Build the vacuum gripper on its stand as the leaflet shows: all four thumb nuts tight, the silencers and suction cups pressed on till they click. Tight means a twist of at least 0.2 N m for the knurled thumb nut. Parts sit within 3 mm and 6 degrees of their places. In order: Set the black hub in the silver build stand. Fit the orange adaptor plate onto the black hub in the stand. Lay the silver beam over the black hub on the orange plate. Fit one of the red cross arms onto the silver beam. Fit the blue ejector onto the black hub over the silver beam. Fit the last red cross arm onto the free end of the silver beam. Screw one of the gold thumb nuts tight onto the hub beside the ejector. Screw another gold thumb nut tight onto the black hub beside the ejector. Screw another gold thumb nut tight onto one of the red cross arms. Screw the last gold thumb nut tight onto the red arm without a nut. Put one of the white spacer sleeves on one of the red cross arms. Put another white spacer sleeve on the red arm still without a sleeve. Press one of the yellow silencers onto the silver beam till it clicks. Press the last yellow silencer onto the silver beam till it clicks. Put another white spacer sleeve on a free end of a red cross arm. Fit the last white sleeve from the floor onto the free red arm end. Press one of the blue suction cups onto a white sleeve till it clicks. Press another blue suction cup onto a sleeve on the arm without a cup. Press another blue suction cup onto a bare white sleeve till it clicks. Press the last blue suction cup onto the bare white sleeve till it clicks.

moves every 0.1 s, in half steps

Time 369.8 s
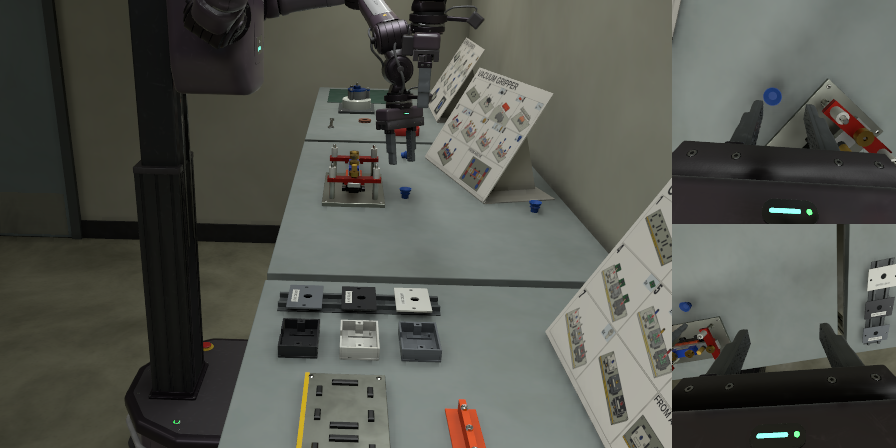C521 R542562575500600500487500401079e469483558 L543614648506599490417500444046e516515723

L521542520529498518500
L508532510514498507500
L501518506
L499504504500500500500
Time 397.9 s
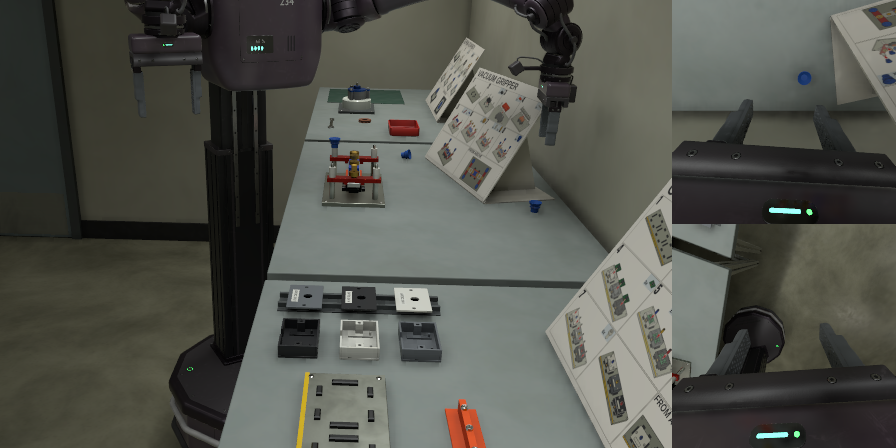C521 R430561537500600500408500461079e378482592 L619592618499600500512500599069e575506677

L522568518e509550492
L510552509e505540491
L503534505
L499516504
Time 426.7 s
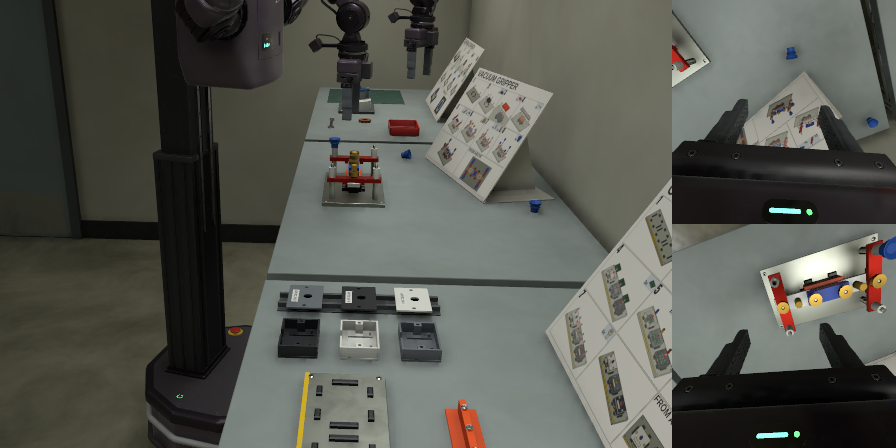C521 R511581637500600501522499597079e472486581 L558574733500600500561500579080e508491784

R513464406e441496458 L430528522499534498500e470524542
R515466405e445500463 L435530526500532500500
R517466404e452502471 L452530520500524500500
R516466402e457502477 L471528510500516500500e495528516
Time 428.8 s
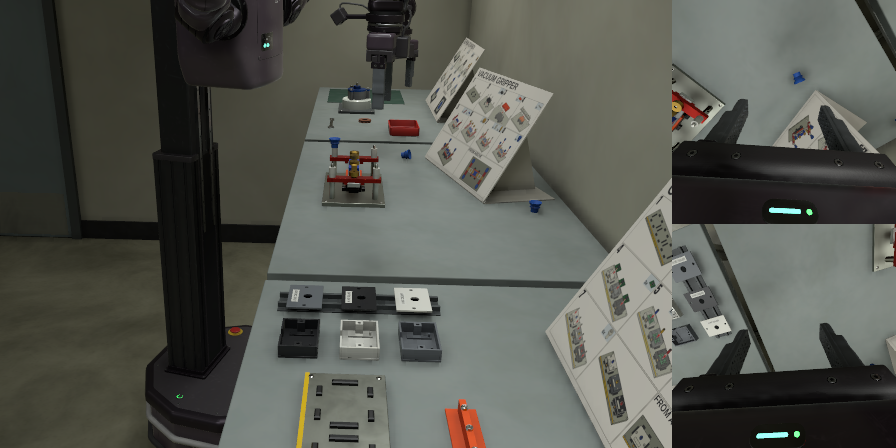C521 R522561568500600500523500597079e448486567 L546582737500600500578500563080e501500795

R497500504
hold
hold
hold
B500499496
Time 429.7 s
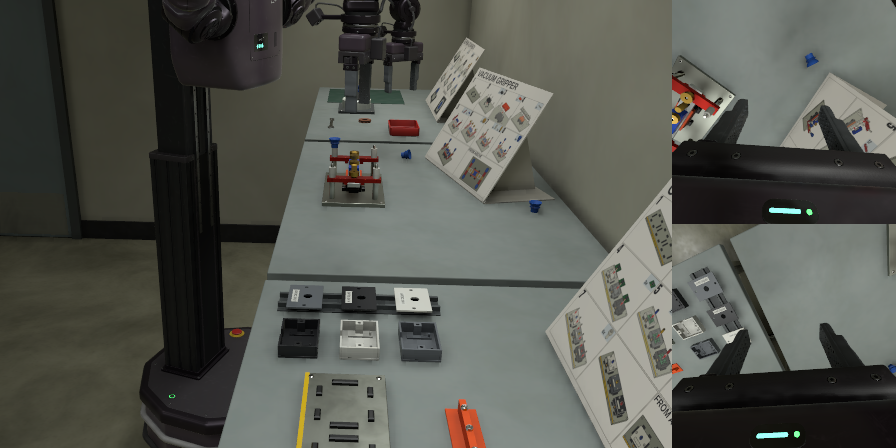C521 R507561557500600500532500595079e436487563 L547583723500600499583500555080e507500786

B490481437
B489479432
B488479429
B488479430
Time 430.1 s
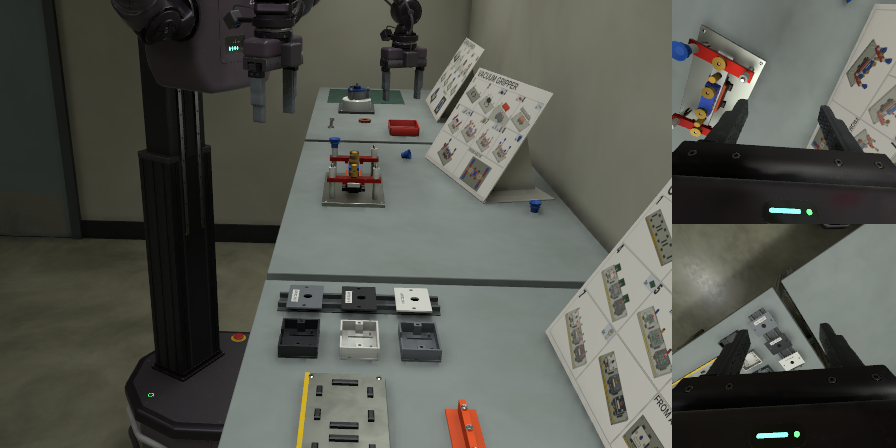C521 R470562535500600500551500586079e403487558 L544582689500600500593500536080e518500762

B489480433
B491482440
B492485450
B494488461
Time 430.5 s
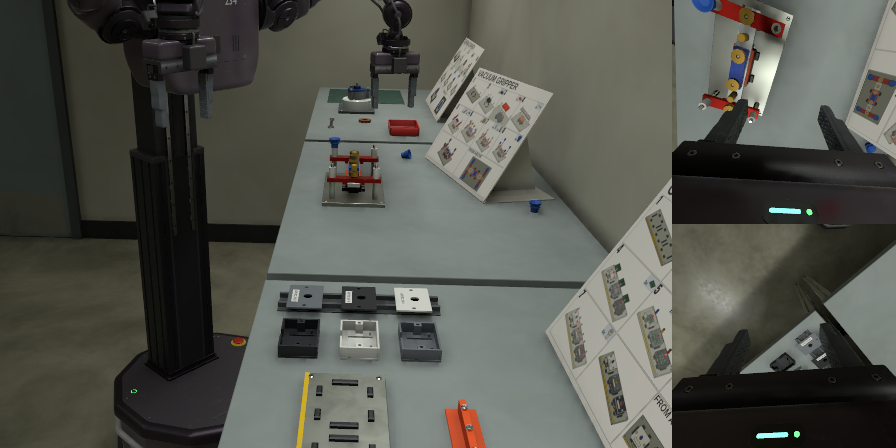C521 R436562525501600500565499576079e372487559 L536582663500600500598500519080e523500737

B497493475
B499497489
hold
hold
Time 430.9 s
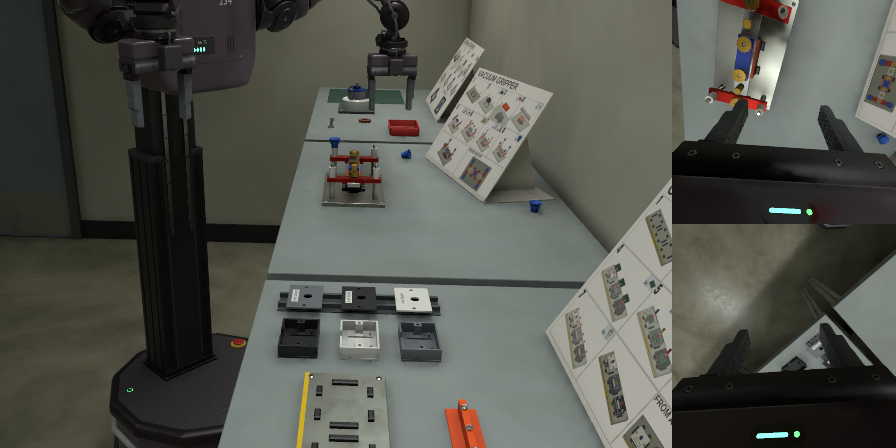C521 R431562524500600500568500574079e365486560 L535583659500600500599500516080e524500731

hold
hold
hold
L492498487500496500500
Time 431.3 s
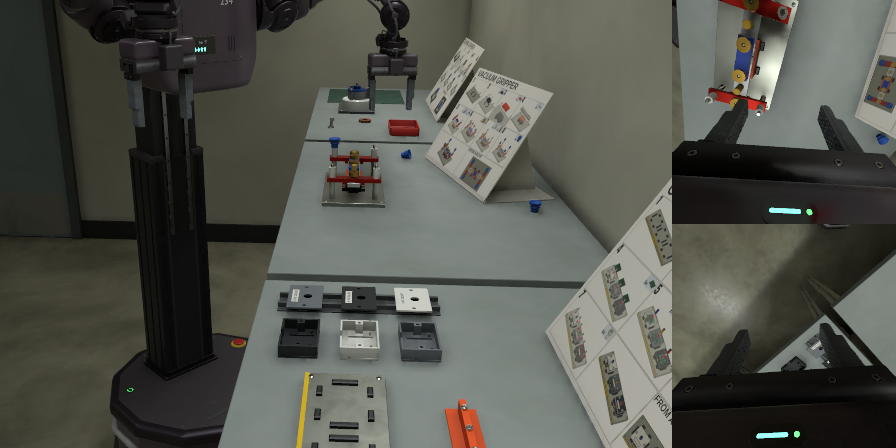C521 R430562524500600500568500574079e365487560 L534582659500600500599500517080e524500731

L489500473500492500500
L483506453500488500500
L475512433500486500500
L468518419500486500500
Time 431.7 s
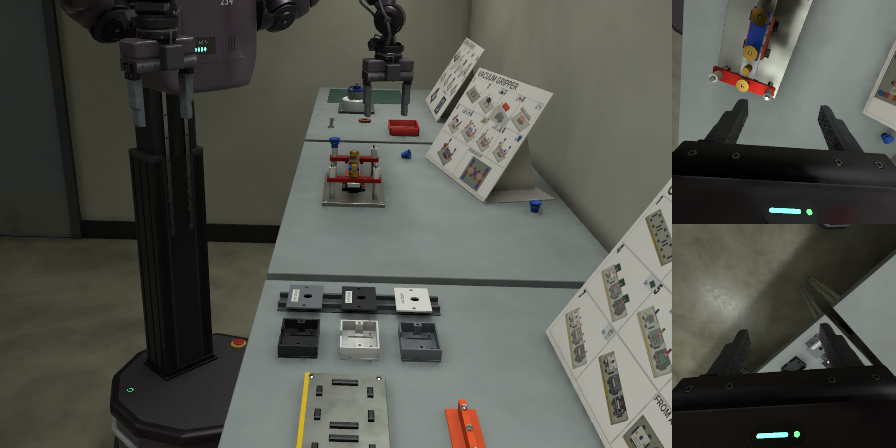C521 R431562524500600500568500574079e365487560 L530585647500600500597500526080e526495720

L464522409498486499500
L464524406498486499500e515502397
L463526408499486502500e509508396
L464528409499488502500
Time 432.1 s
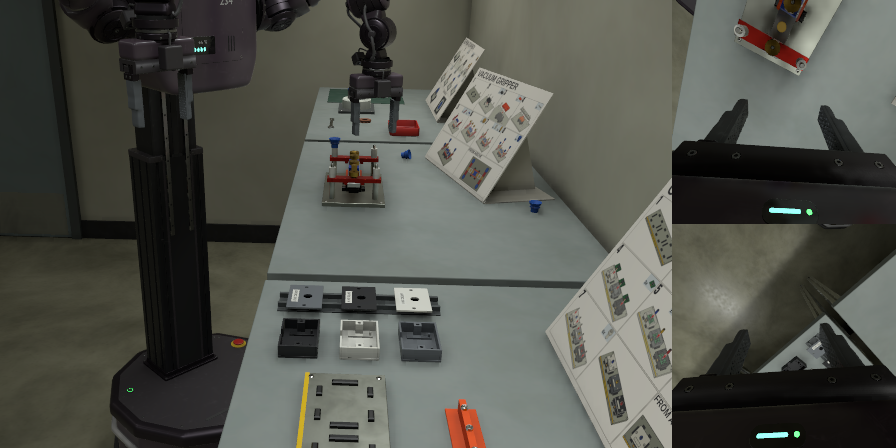C521 R430562524500600500568500574079e365487560 L522591626500600501593500536080e529494698

L465526407498490499500
L465526407498488499500
L466526410497488501500e479518402
L466528410497488501500e471522402
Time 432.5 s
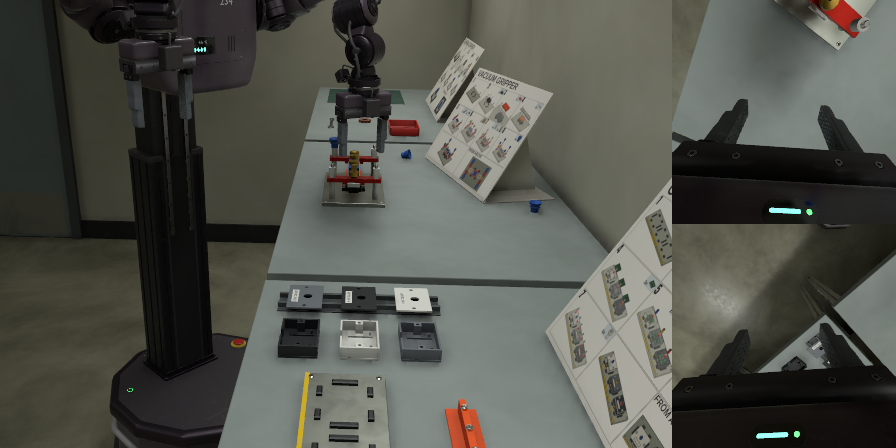C521 R430562524500600500568500574079e365487560 L515597604500600500590500544080e526497675

L469530412498488499500e466528406
L471532421498488499500
L475530433498488499500
L483528453497492501500
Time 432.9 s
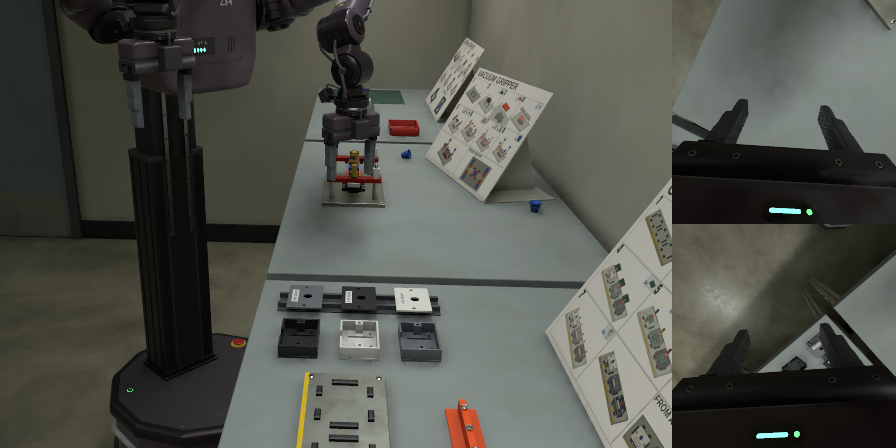C521 R430562523500600500568500573079e365487560 L508604587500600500585500552080e519503657

L492524473499494502500e491540470
L498514492e498530484
Le499510494
L501498503498500499500
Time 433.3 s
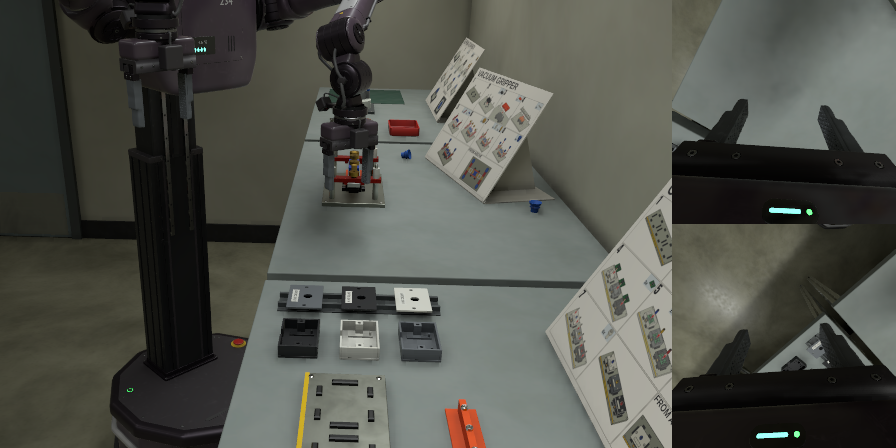C521 R430562524500600500568500574079e365486560 L508607585500600500584500554080e518508653

hold
B500501501
B502505510
B505512527
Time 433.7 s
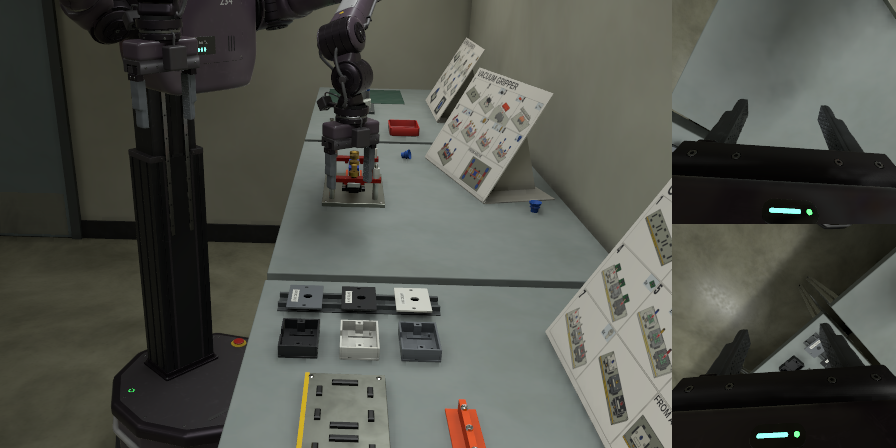C521 R434562524501600500566499575079e367487560 L510607587500600500583500556080e519508655

B507520544
B508526555
B509528558
B508525553
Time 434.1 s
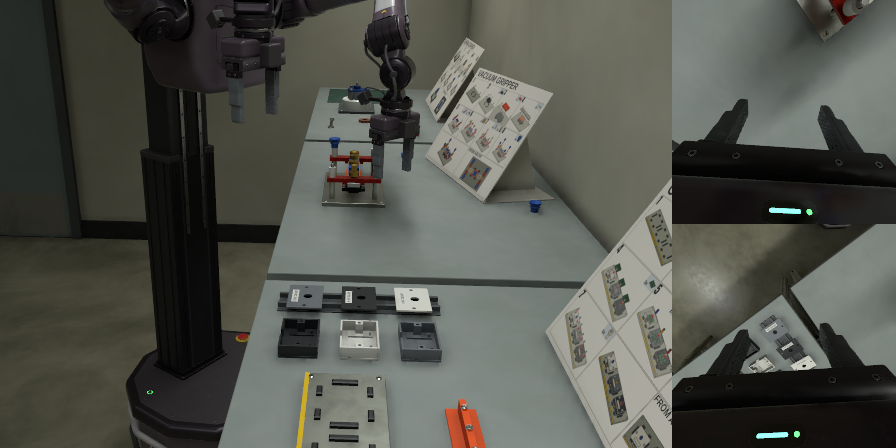C521 R471562537500600500553500585079e396486560 L536607612499600500572501569080e530508678

B506519541
B504511524
hold
hold
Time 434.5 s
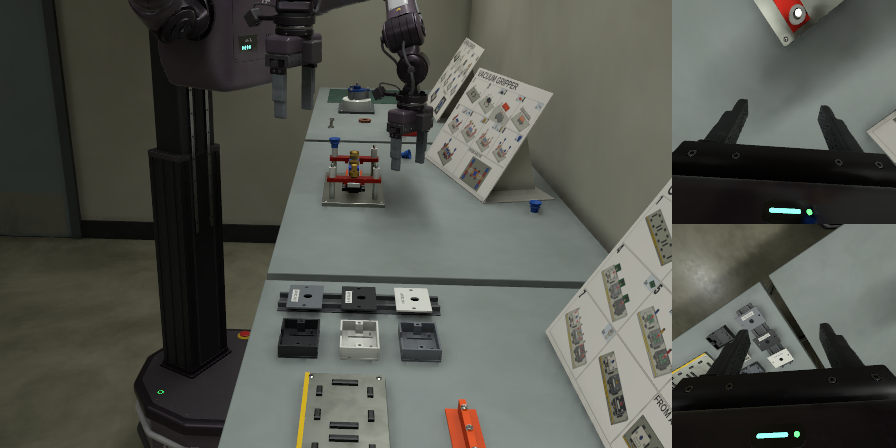C521 R482561543500600500547500588079e410487561 L542607621500600499568501573080e535508690

hold
hold
hold
hold
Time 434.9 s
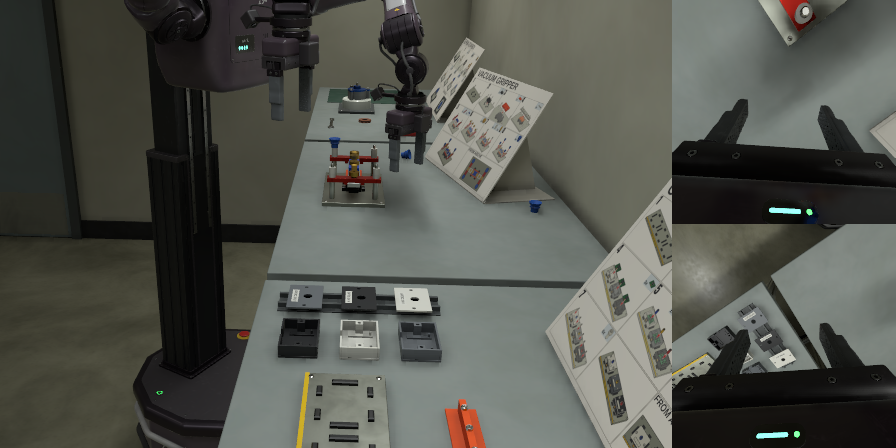C521 R482562542500600500548500588079e410486561 L542607620500600500568500573080e535508690

hold
hold
hold
hold
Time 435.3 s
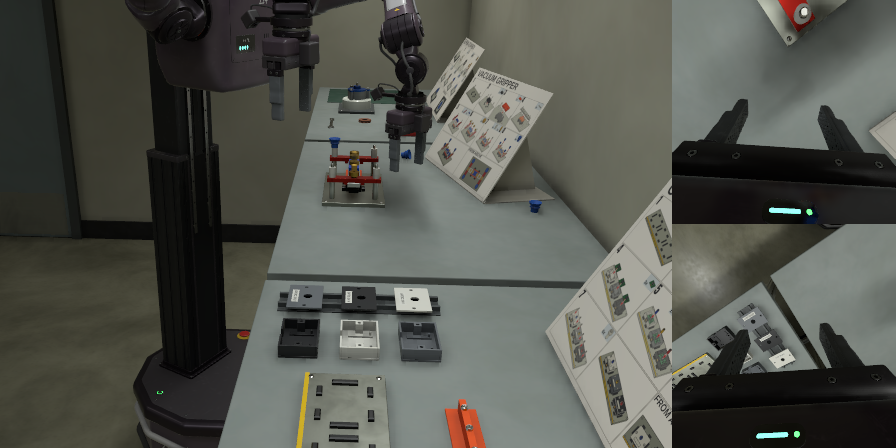C521 R482562542500600500548500588079e410487561 L542607620500600500568500573080e535508690

B502503500
B510511501
B521522502
B530531502
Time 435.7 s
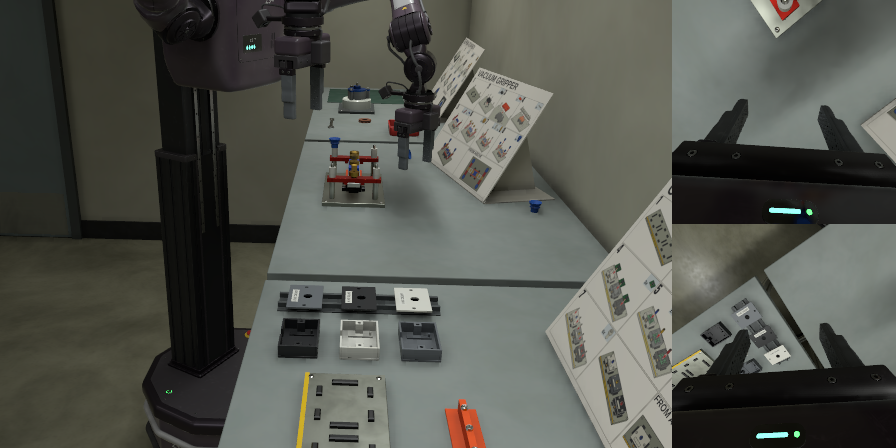C521 R489561545501600500547499588079e417486563 L550606623501600500568500573080e541508692

B533534502
B531532502
B523524501
B511512500
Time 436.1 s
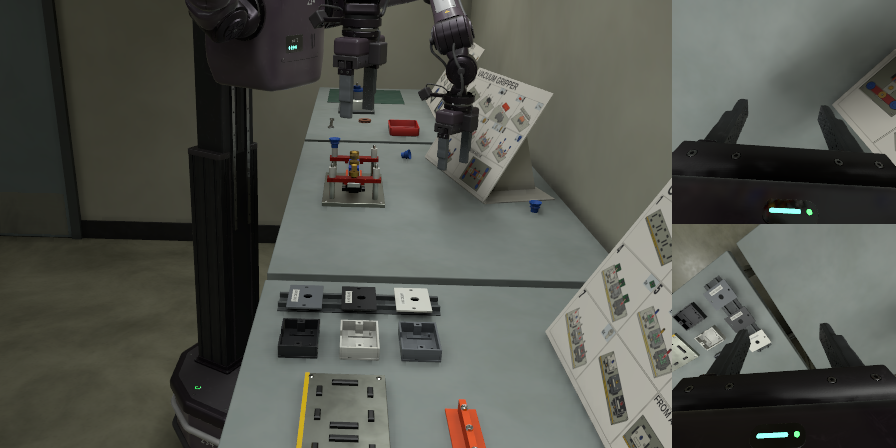C521 R511562550499600500547500588079e435487567 L570608628499600500568501574080e559508697

hold
hold
hold
hold
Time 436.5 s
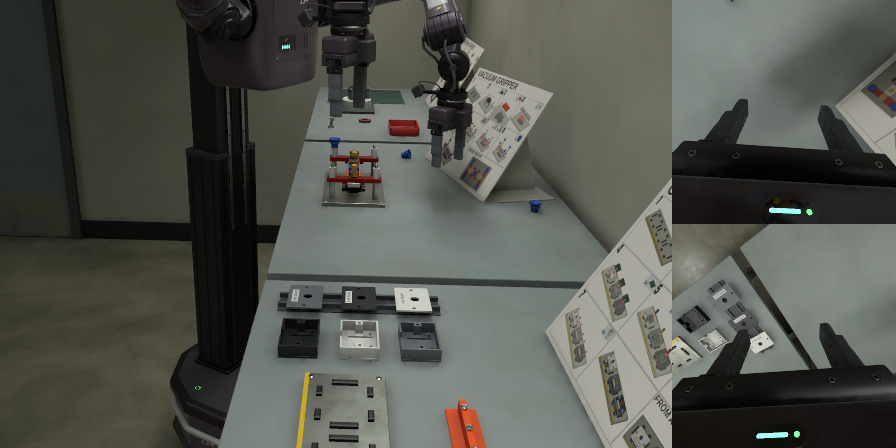C521 R506561549501600500547499588079e435487568 L566606627501600500568500573080e560508697

hold
hold
hold
hold
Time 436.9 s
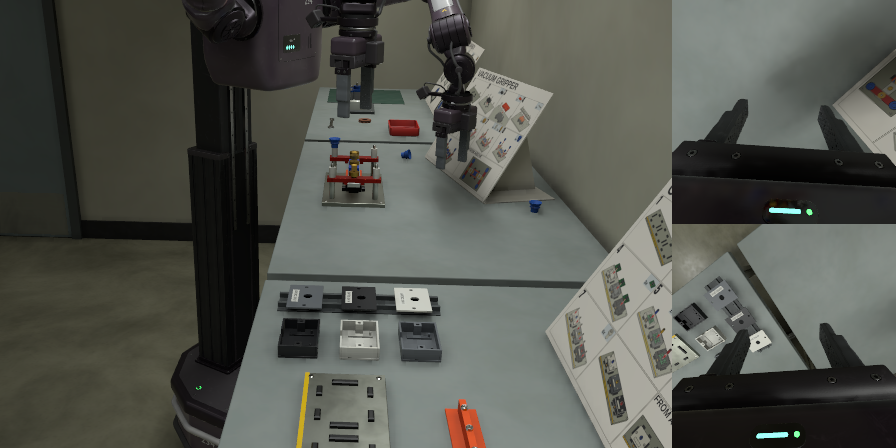C521 R509562549500600500547500588079e436486568 L568607628500600500568500574080e560508697

hold
L505480509500496500497
L519460515500492500495
L530442524500486500500
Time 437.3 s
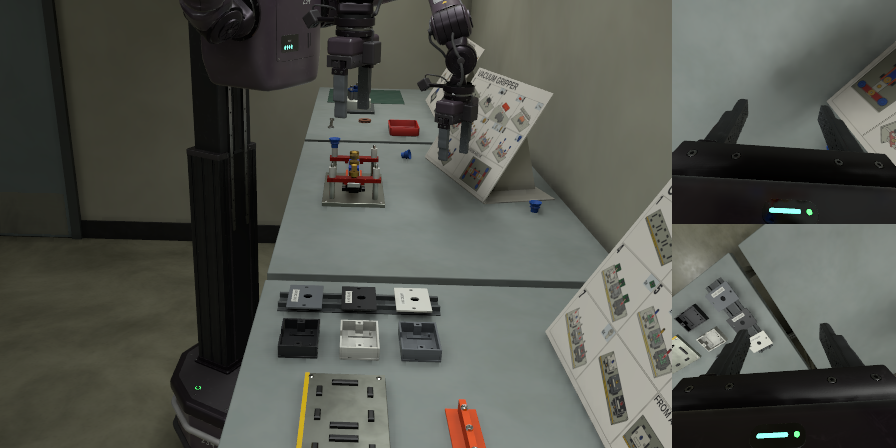C521 R508562549500600500547500588079e436487568 L570601629500600500565500576080e560506699

L538428533500482500500
L544420541500476500500
L548420545500472500496e497464532
L552424550500472500500e494464529
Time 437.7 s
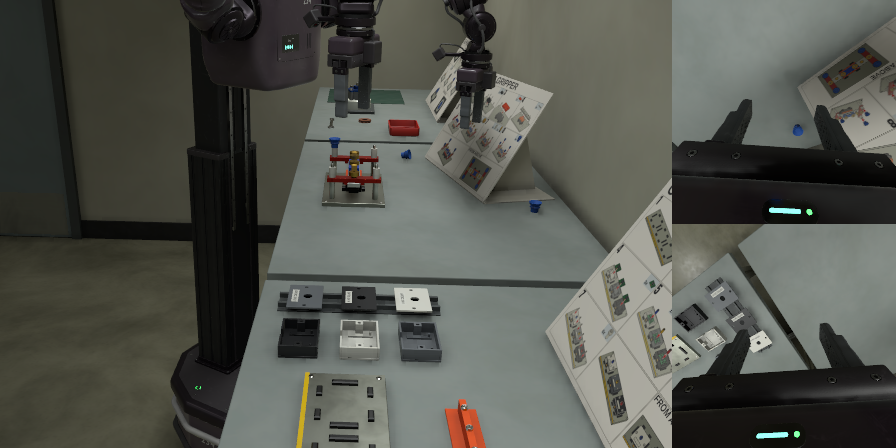C521 R508562549500600500547500588079e436487568 L581584638500600499549500587071e561498708

L558428553500470500500e489460526
L561436556501468501500e487464525
L562440560500466500495e492474521
L564446566500464500500e490474519
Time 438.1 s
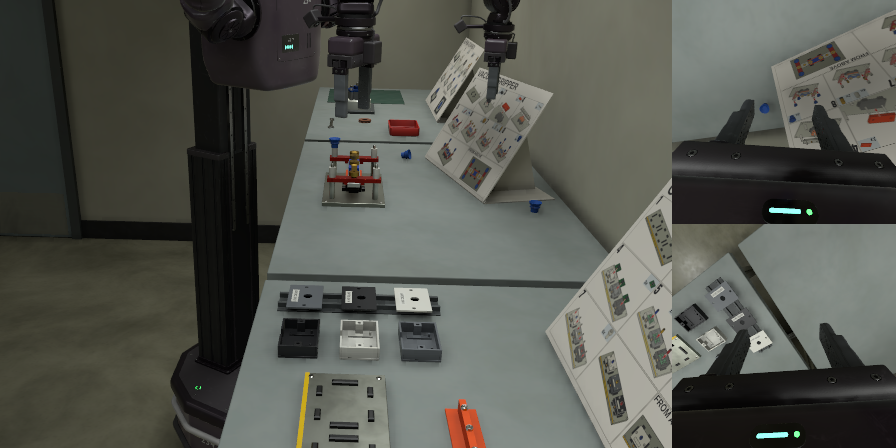C521 R508562549500600500547500588079e436487568 L595570650500600500525500597066e559490716

L565452570500464500500e489478515
L565460573500466500500
L564470577500468500497
L562482581500472500500
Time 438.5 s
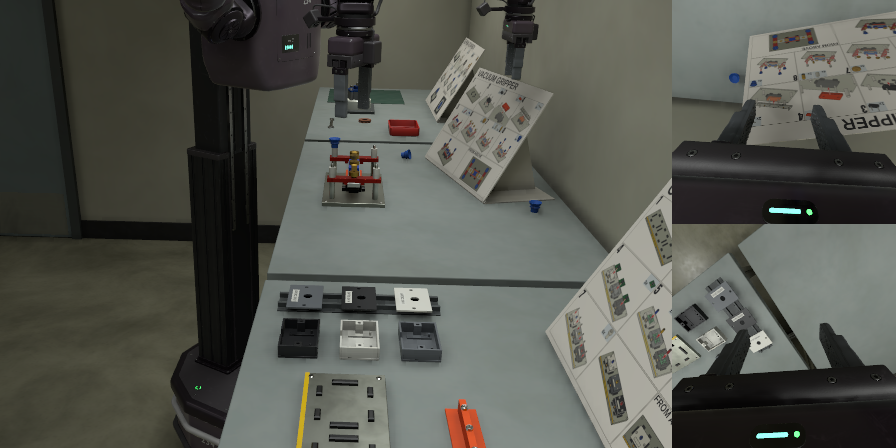C521 R508562549500600500547500588079e436487568 L609562666500600499500501600063e558487721

L559490587501476499500
L554498591501480499500e506508516
L550506592500486500496e506508516
L544516595500492500500
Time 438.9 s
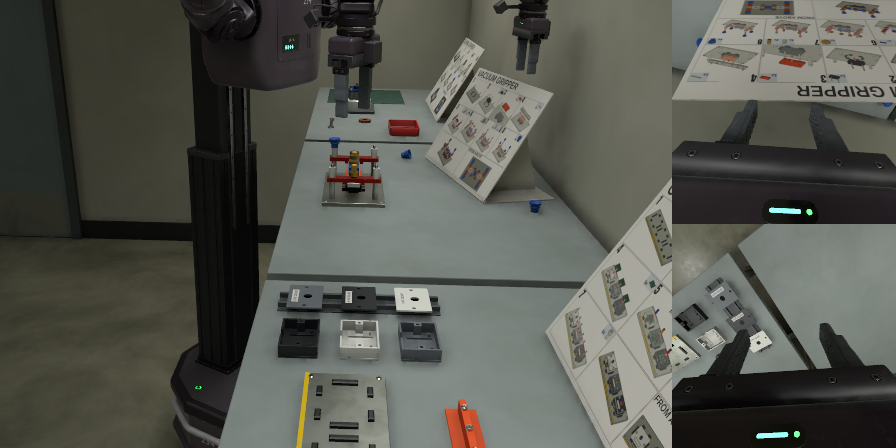C521 R508562549500600500547500588079e436487568 L622562686500600499486501599059e559489727

L539524594
L532532595501506499500
L526538595501512499497
L522544593500516500500
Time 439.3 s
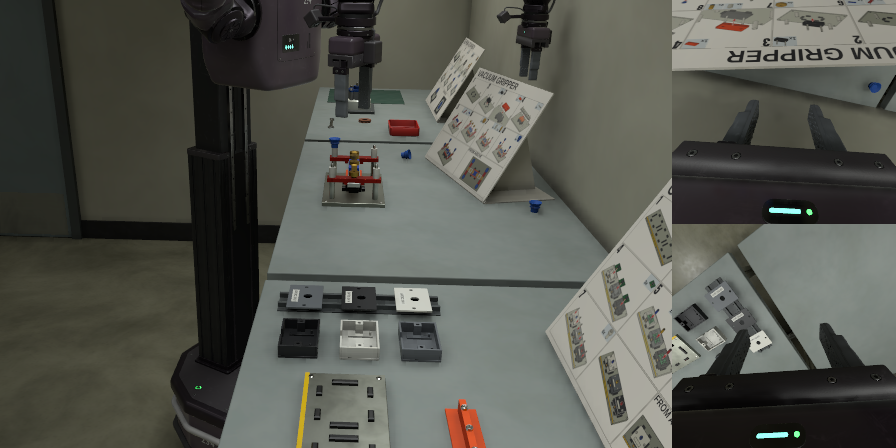C521 R508562550500600500547500588079e436487568 L629570707500600500492500600056e560493737

L518548592500520500500
L511550590501524499500
L506552588500528497500
L504556588499530499500
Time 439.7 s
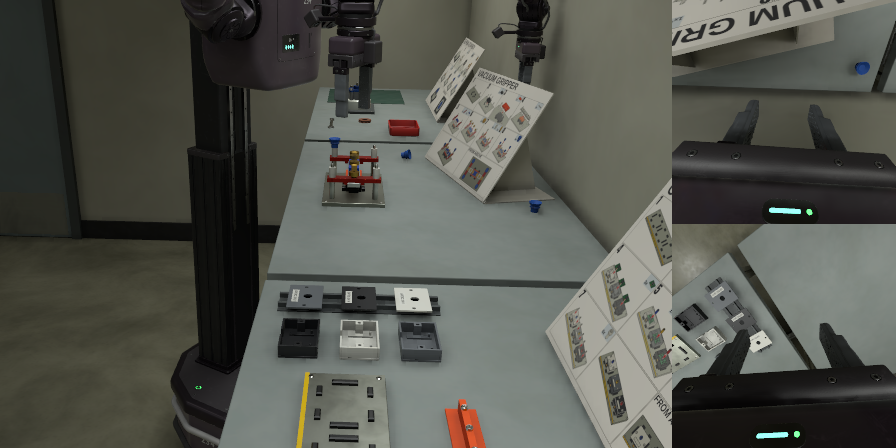C521 R508562550500600500547500588079e436487568 L632582727500600499511501599056e560498747

L501558585500532500496
L501560585501534499500
L501560582501534499495e504550529
L497562581500534500500e504556526
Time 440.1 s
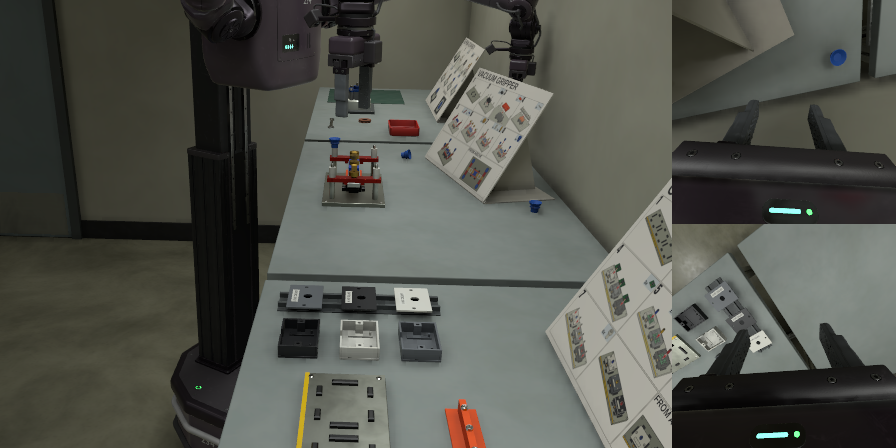C521 R508562550500600500547500588079e436487568 L633596745500600500537501593052e560507756

L494562578500536500500e502554523
L494560575501536499500e500550518
L493560570501536499500e502548511
L492558563500534500500e505546503
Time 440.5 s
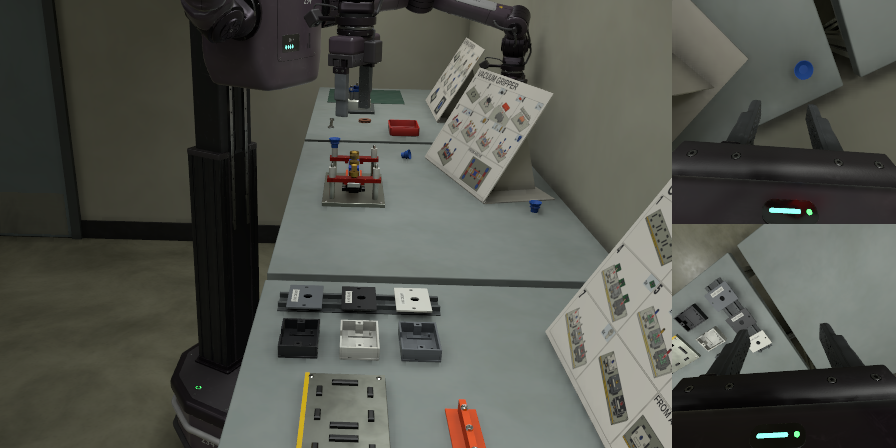C521 R508561550500600500547500588079e436487568 L632610762500600500561501579051e560519762

L493556558500530500497e507544499
Re508498500 L492544539500522497500e505538493
L496530522500514497500e503528495
L494516511
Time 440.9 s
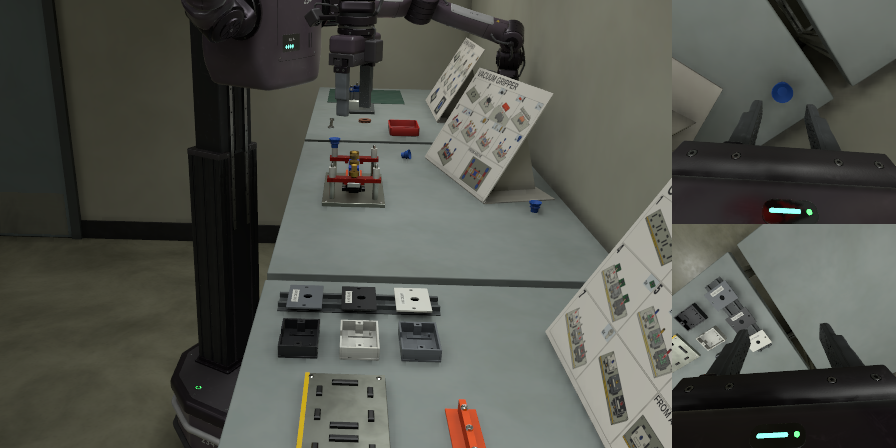C521 R509561550500600500547500588079e436486568 L632620770500600499572500569048e560526762

hold
hold
hold
hold
hold
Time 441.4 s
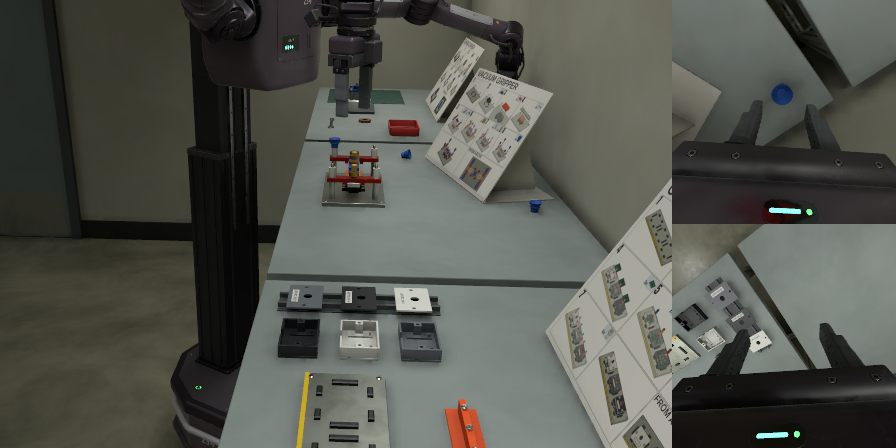C521 R508561550500600500547500588079e436487568 L632620770500600499572500570048e560527762

L494516500
L492536500500500500497
L492542500
L493538498
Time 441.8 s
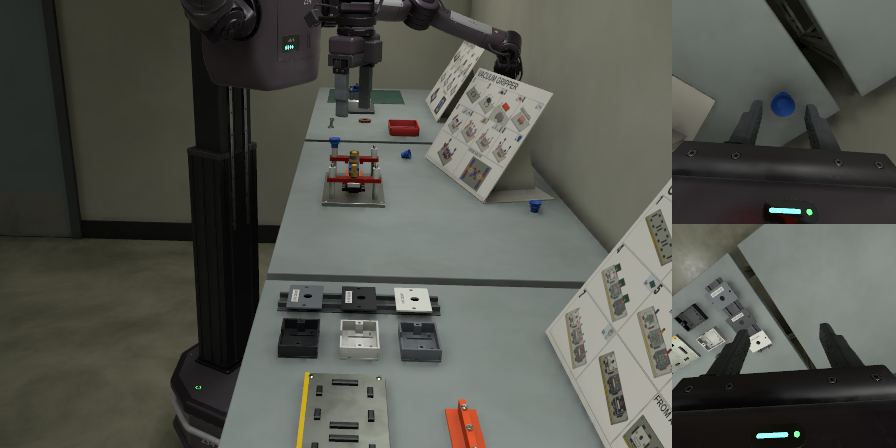C521 R508561550500600500547500588079e436487568 L631628770500600500572500570047e560530761

L495534497
L496528498500500500497
L497516500
hold
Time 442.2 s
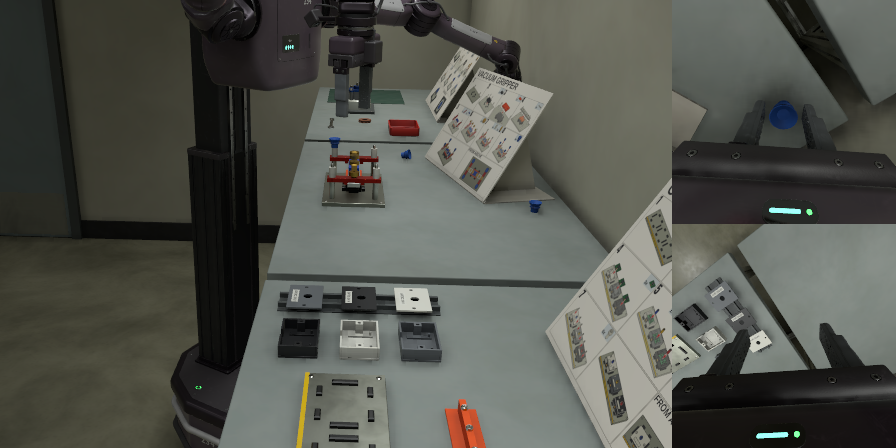C521 R509562550500600500547500588079e436487568 L631633770500600499572501570042e561534759

hold
L494496500500500500497
L494496500500500500496
hold
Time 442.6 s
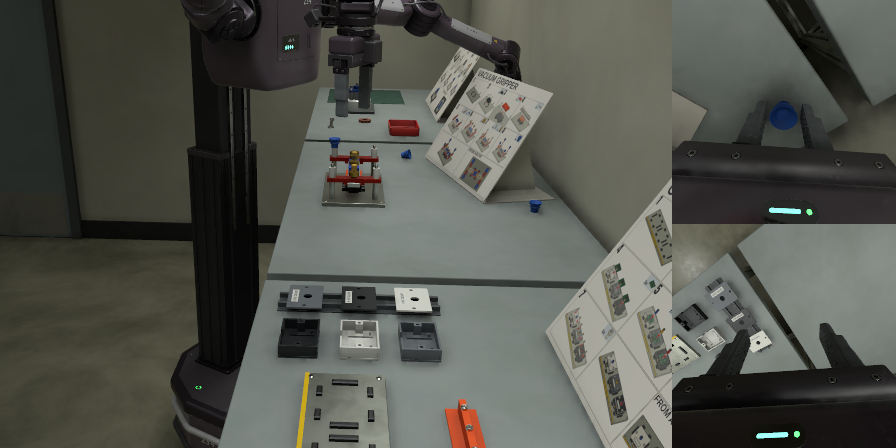C521 R508561550500600500547500588079e436487568 L631633770500600499572501570038e561534759

L496498498501500499497
hold
L497496500500500500497
hold
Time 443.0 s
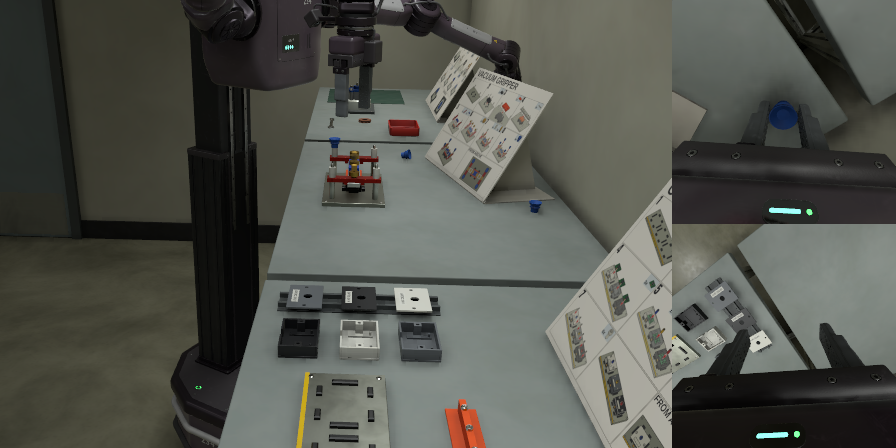C521 R508561550500600500547500588079e436487568 L631633770500600500572500570032e561534759

L496498498500500500497
hold
L496496498500500500497
hold
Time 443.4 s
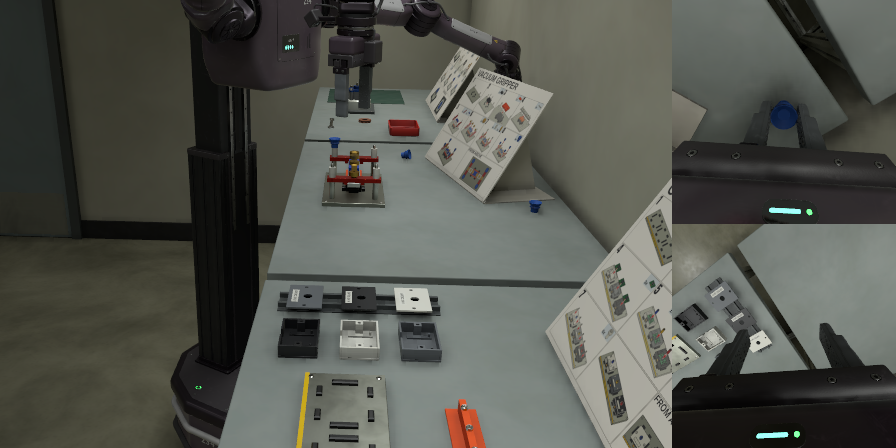C521 R508561550500600500547500588079e436487568 L631633770500600500572500570028e561534759

hold
L494498500
L494498500500500500497
L494498500500500500496
L496496498500500500508
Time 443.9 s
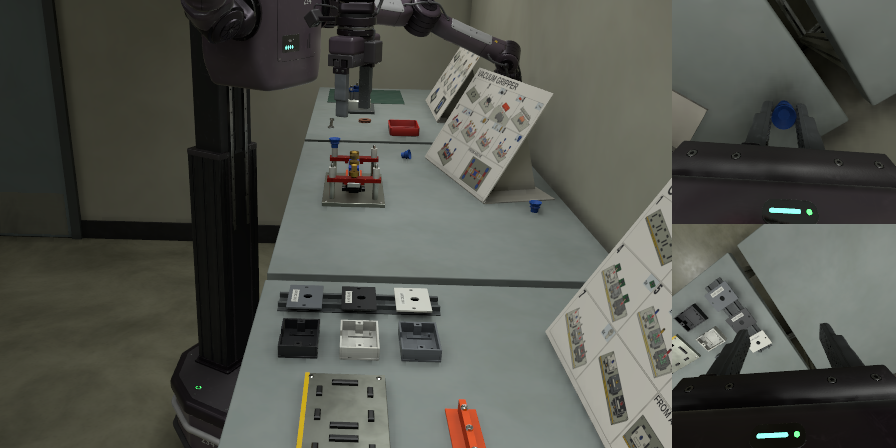C521 R508561550500600500547500588079e436487568 L631633770499600500572501570025e561534759

hold
L497498500501500499508
hold
hold
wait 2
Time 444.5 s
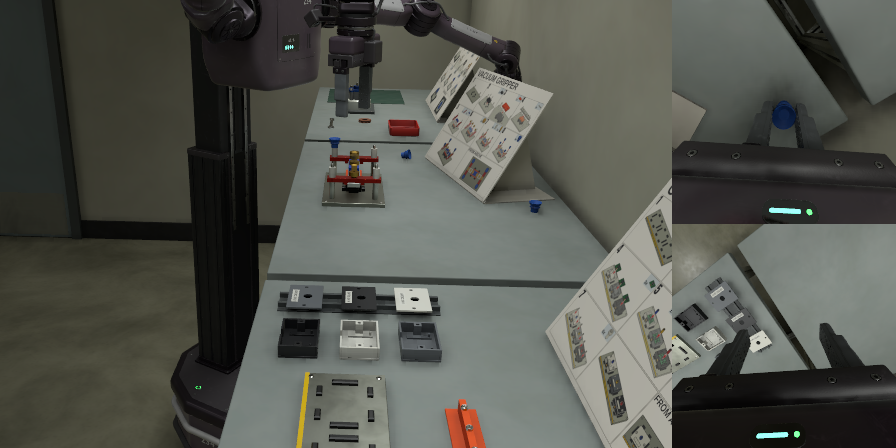C521 R508561550500600500547500588079e436487568 L631633770500600500572500570024e561534759

hold
L496474498
L496448498
L495422497500502500500
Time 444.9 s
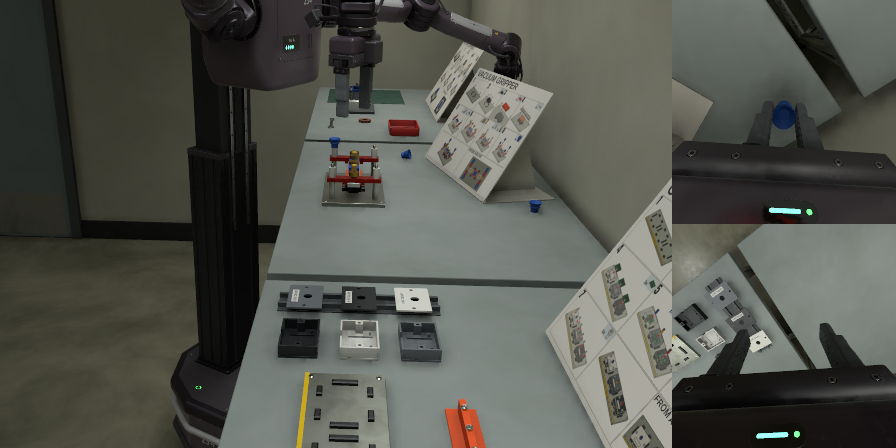C521 R509562550500600500547500588079e436487568 L631626770500600500572500569024e561531761

L493406493
L494402473
L496404453499498501500
L496410436499496501500e503462489
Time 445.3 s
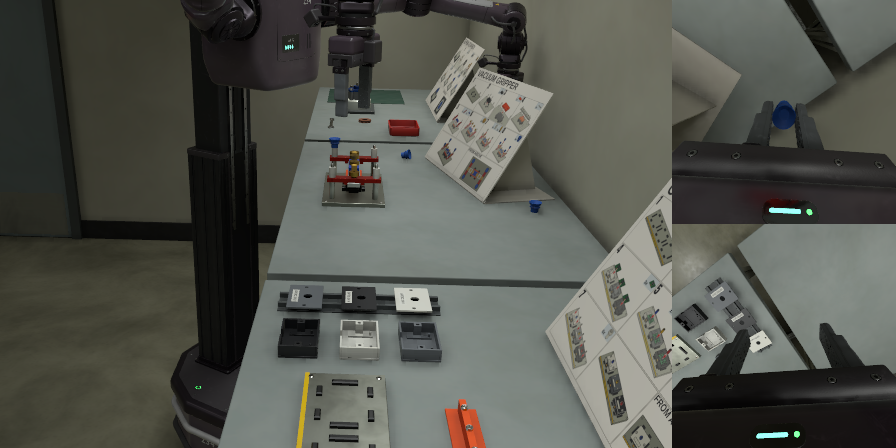C521 R508561550500600500547500588079e436487568 L631605763500600499572500570024e558522765

L497418425500492500500e508460479
L496424418500490500500e510458472
L495428416500490500500e510456467
L492432413500490500500e512448457
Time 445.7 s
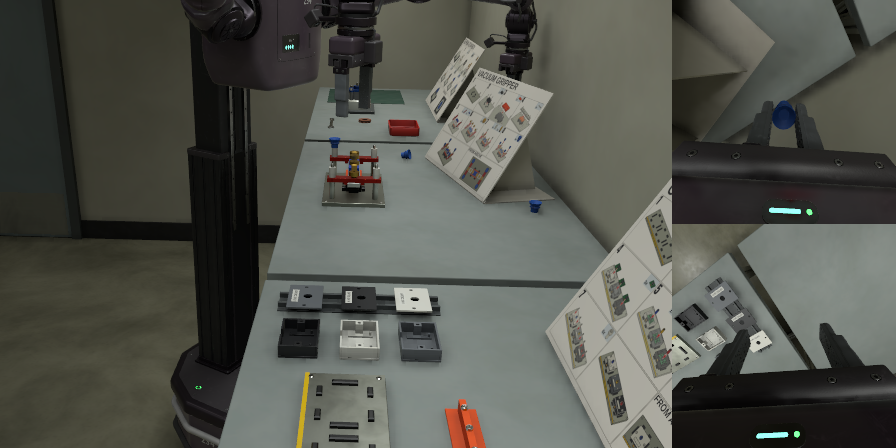C521 R508561550500600500547500588079e436487568 L631589745500600500566500575024e559512762

L491436412500488500500e513452451
L491440409500488500500e510454445
L490444405500490500500e509456441
L488446403500490500500e508460437
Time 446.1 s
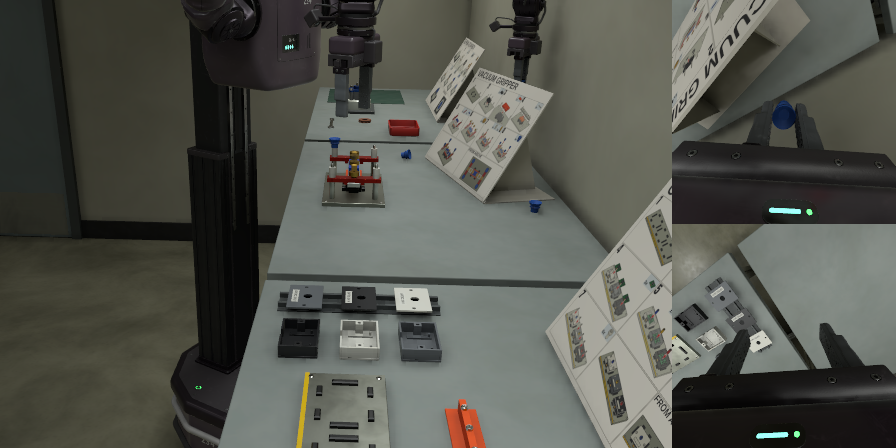C521 R508561550500600500547500588079e436487568 L630576724500600500560500580024e560501752

L487448404499490501500e507464430
L484452404499490501500e504466427
L483454403500490500500e501470426
L479458401500492500500e500476425
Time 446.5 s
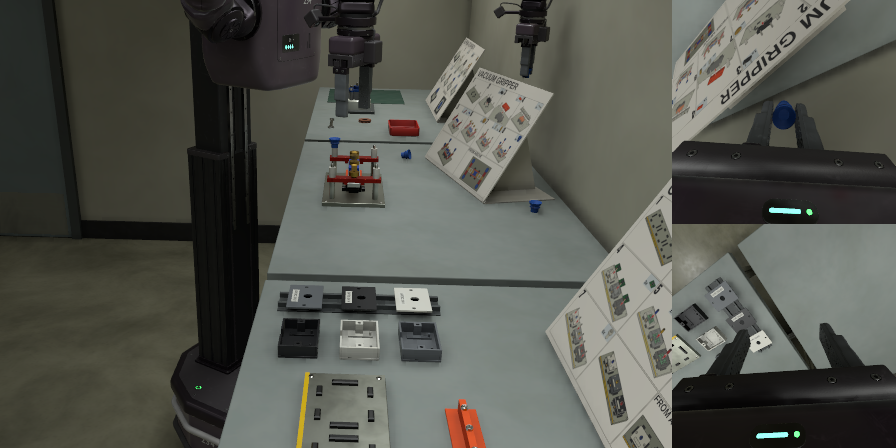C521 R508561550500600500547500588079e436487568 L627566702500600500553500585024e560493739

L474462399500494500500e496480423
L470468401e493484426
L463476402e491486433
L454486404497502500500e489484443
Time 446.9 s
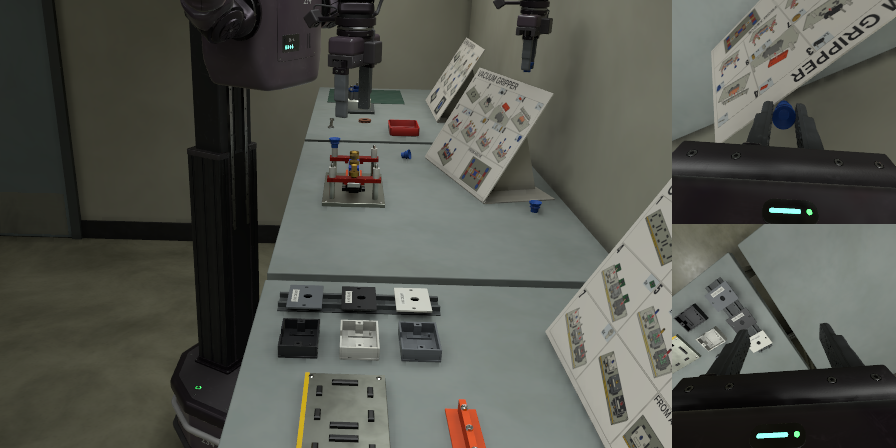C521 R508562549500600500547500588079e436487568 L620560679500600500552500586024e558488724

L446496409497508500500e487486455
L434510420500514500500e492494473
L425524431500520500500e499500487
L417536446499524501500
